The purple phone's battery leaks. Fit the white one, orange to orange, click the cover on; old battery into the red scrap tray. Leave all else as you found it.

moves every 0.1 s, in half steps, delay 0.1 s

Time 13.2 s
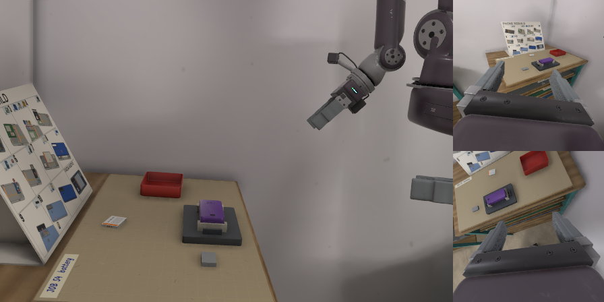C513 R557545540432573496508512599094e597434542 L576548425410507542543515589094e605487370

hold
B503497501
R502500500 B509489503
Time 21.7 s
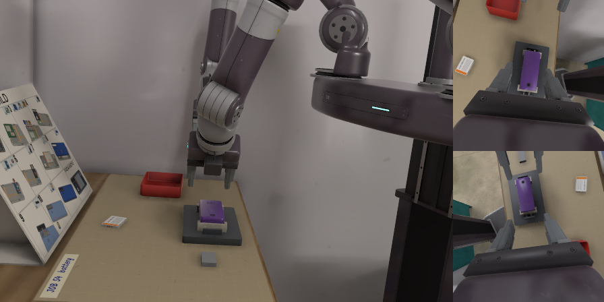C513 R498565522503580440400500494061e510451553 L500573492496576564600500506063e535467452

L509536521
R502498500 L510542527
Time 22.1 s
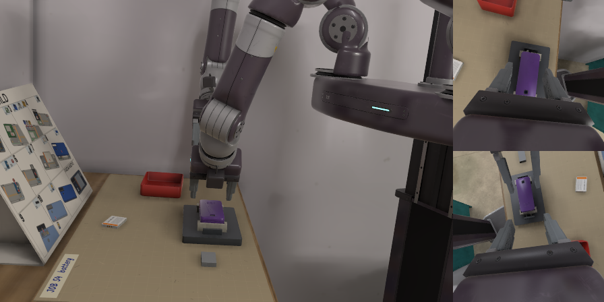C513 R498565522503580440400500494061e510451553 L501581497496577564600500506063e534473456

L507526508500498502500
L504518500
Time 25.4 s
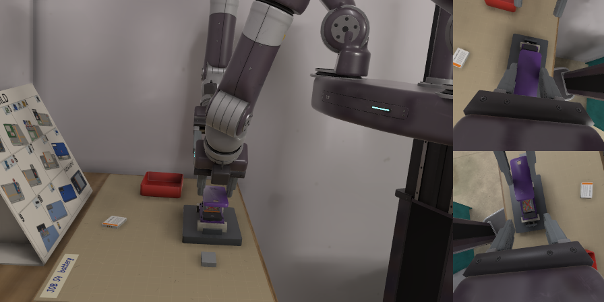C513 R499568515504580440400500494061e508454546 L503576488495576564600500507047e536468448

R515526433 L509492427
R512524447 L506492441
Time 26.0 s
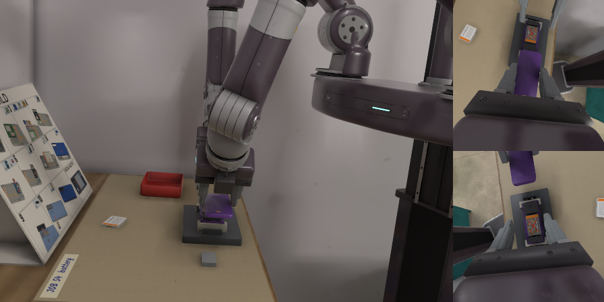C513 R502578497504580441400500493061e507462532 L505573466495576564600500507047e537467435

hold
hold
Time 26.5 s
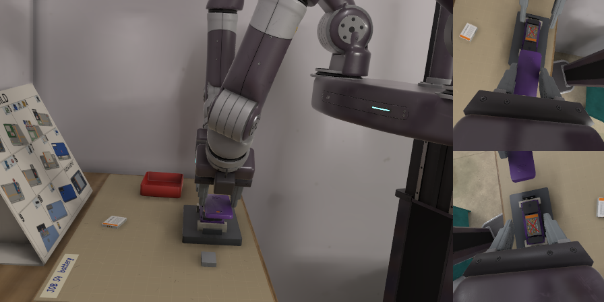C513 R502578497504580440400500493061e507463532 L505573466495576564600500507047e537467434

hold
R500510496500500500492
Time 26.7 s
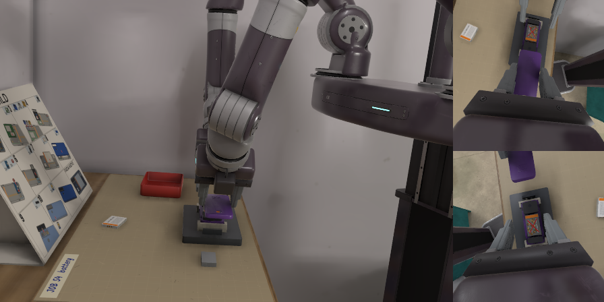C513 R502578497504580440400500493061e507463532 L505573466495576564600501507047e537466434

R495522490500498500487
R495528490 L502498500
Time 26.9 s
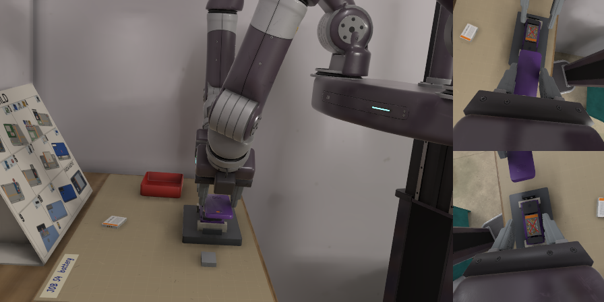C513 R502579497504580440400500493053e506464532 L505573466495576564600501507047e537466434

R495530492500500500500
R500526494
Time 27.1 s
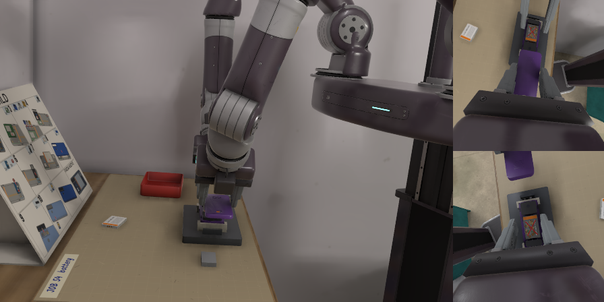C513 R501582496505580440400500492048e505467531 L505573466495576564600501507047e537466434

R502516498
R502506500
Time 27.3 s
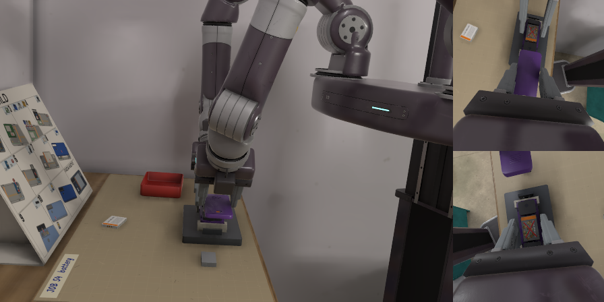C513 R501585495505580440400501492048e504470530 L505573466495576564600501507047e537466434

hold
hold
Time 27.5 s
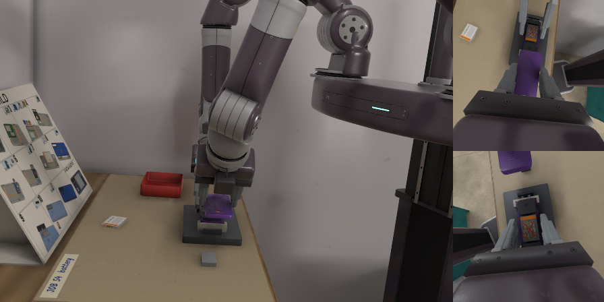C513 R501587495505580440400500493048e504471530 L505573466495576564600501507047e537466434

R502498500500500500479
hold
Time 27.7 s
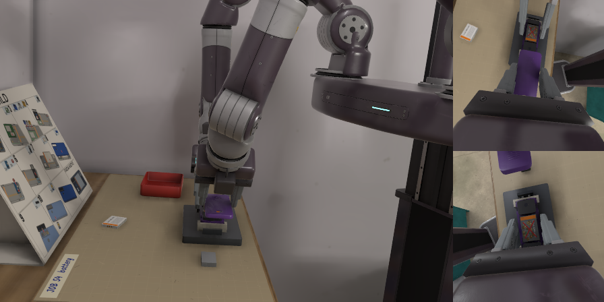C513 R501587495505580440400500493048e504471530 L505573466495576564600501507047e537466434

hold
hold
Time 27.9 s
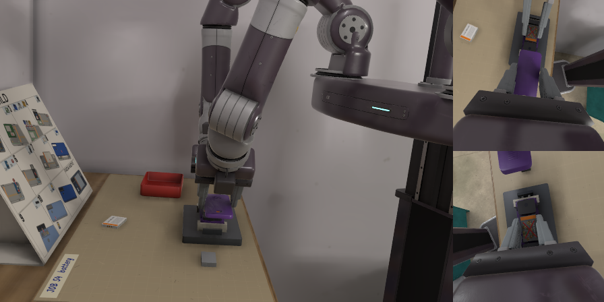C513 R501587495505580440400500493033e504471530 L505573466495576564600501507047e537466434

R502500500500500500492
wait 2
R502484500
R500468504500502500500
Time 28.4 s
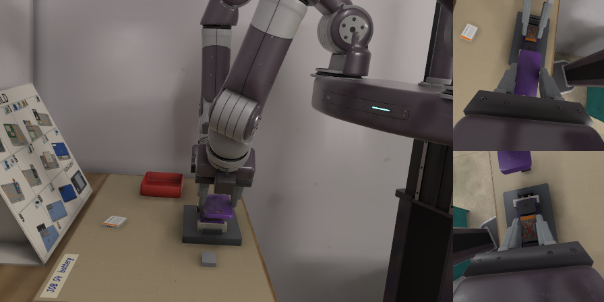C513 R501587495505580440400500493033e504471530 L505573466495576564600501507047e537466434

R491462519500508500500
R481466537500516500500
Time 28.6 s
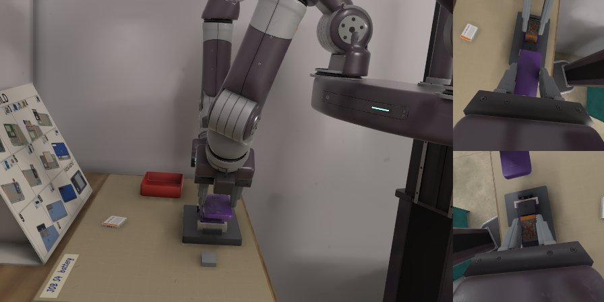C513 R500583496504580440400500494033e505468531 L504573466495576564600501507047e537466434

R466480558500526500500
R457496575500532500500
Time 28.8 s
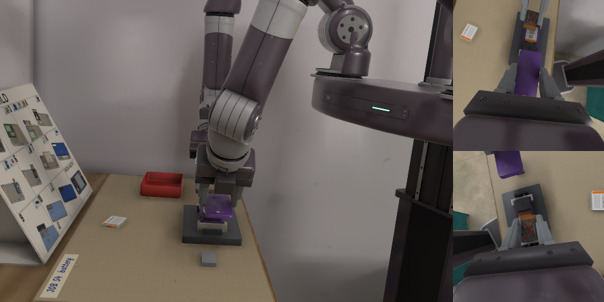C513 R498580499501580440400500499033e506465535 L505573466495576564600501507047e537466434

R451502582500534500500
R450504584502536502500
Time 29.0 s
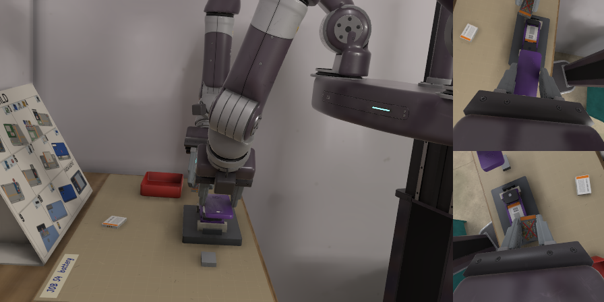C513 R492579509492580440401501514033e506464542 L505573466495576564600501507047e537466434

R452504583502536502500
R452502583502538500500
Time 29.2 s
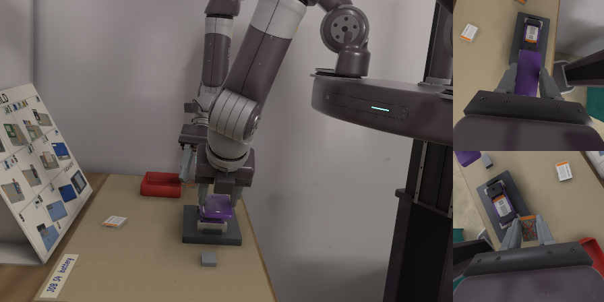C513 R487580519484580442404500527033e506465549 L504573466495576564600501507047e537466434

R452502585502538500500
R450502586502536502500
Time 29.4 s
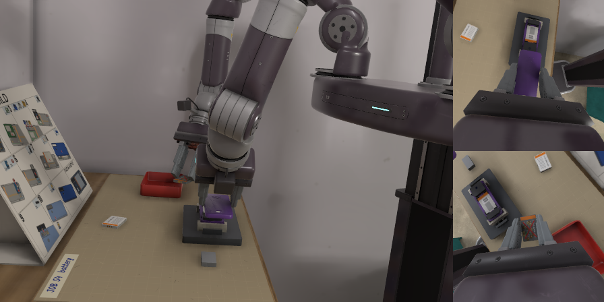C513 R481580528476580445409501541033e507465555 L505573466495576564600501507047e537466434

R452504583502536502500
R453504579502534500500
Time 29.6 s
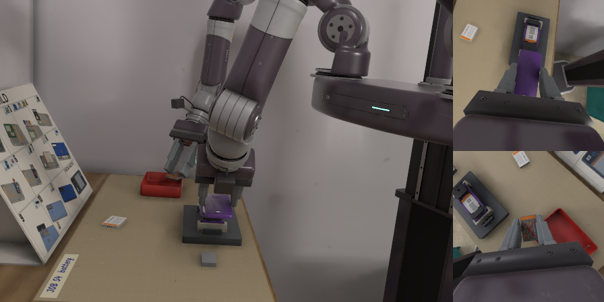C513 R476581537469580449415500552033e508466561 L505573466495576564600501507047e537466434

R460502567500530500500
R470502554500524502500
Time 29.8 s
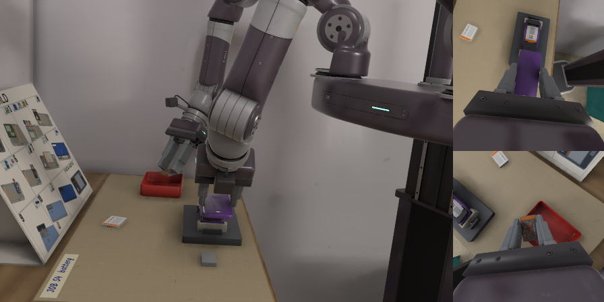C513 R472581544464580452420500560033e508467565 L505573466495576564600501507047e537466434

R482508535502516502500
R493514515502508500500
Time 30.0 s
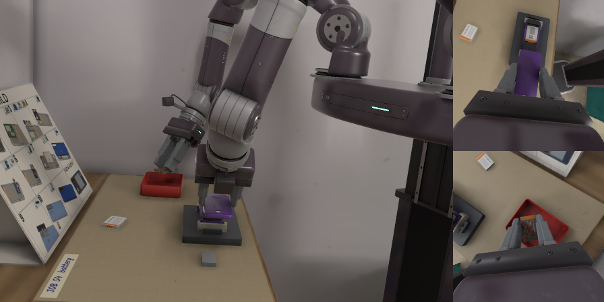C513 R468582551459580456427500568033e509468568 L505573466495576564600501507047e537466434

R498510504
hold
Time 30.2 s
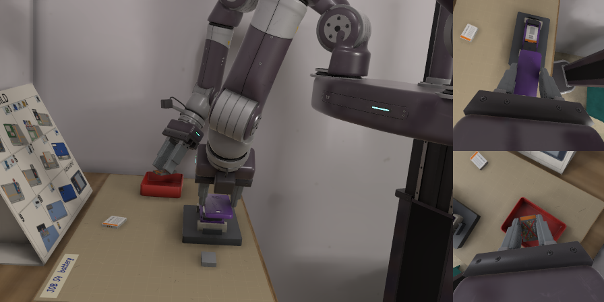C513 R467584552458580457428500570033e509470568 L505573466495576564600501507047e537466434

hold
hold
R502512500
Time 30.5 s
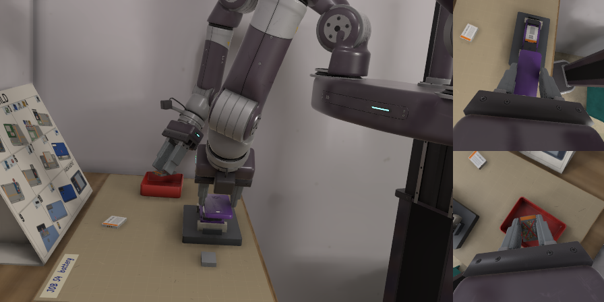C513 R467584552458580457428500570033e508471568 L505573466495576564600501507047e537466434

R502528500
R502538500
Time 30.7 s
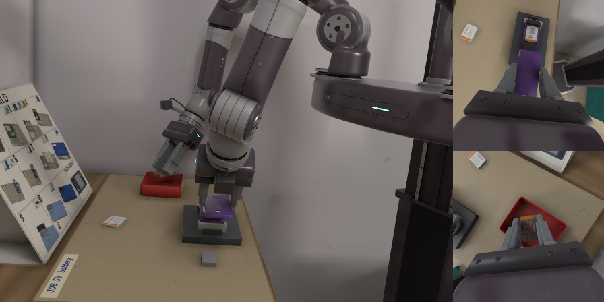C513 R467585552458580457428500570033e508472569 L505573466495576564600501507047e537466434

R502538500
R502530498
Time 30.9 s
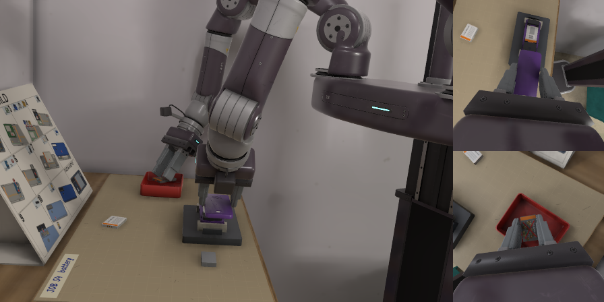C513 R467590552458580457428500570033e507476569 L505573466495576564600501507047e537466434

R504518498
R504508498
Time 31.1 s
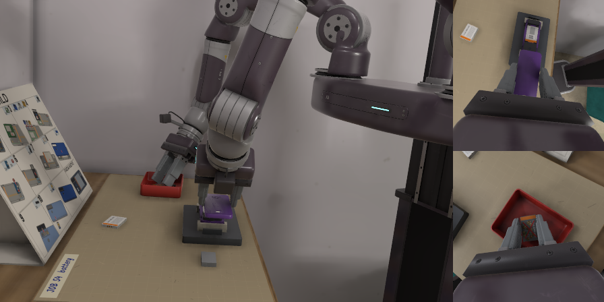C513 R467593552458580457428500570033e507480569 L504573466495576564600501507047e537466434

R504502500
hold
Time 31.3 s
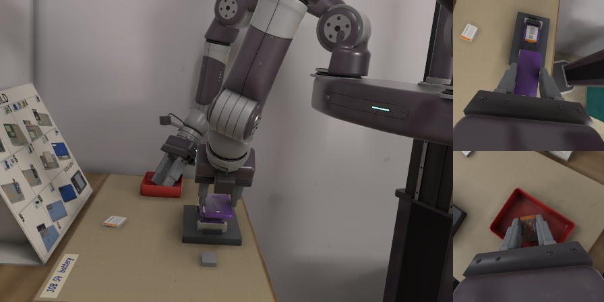C513 R467594552458580457428500570033e507481569 L505573466495576564600501507047e537466434

hold
hold
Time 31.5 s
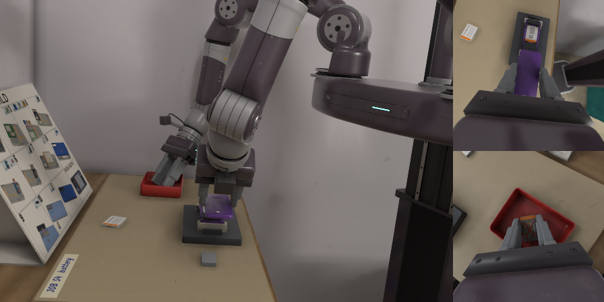C513 R467594552458580457428500570033e507481569 L505573466495576564600501507047e537466434

R502498500500500500500
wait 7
R502498500500500500515
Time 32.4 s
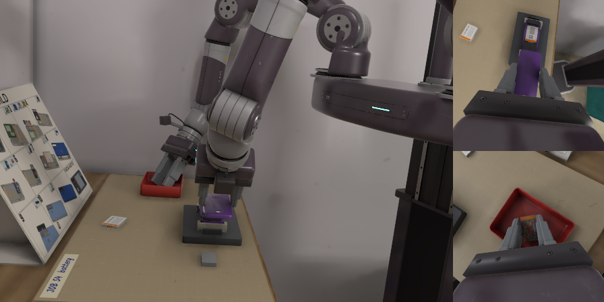C513 R467594552458580457428500570033e507481569 L505573466495576564600501507047e537466434

hold
hold
